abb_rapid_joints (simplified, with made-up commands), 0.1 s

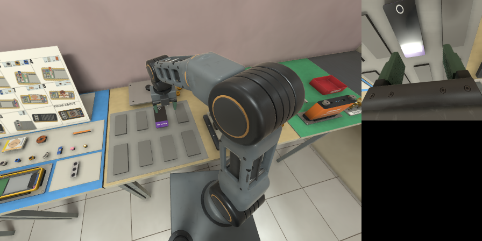R joints -29 11 105 0 64 21, 421 200 87, 0 0 -100, 15 -99 0, 69. Torso joints 385. Base. Head -4 54. Camera 12 161 548, 58 -4 -81, -7 -100 0
MoveAbsJ [-29.0,11.4,105.4,-0.1,63.6,20.7], v10, fine, tool0;
g_MoveTo 69.4;
Set_torso [384.8];
Set_base [0.0,0.0,0.0];
Set_head [-4.1,54.4];

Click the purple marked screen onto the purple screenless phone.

MoveAbsJ [-31.6,16.4,104.0,0.2,59.7,23.1], v300, fine, tool0;
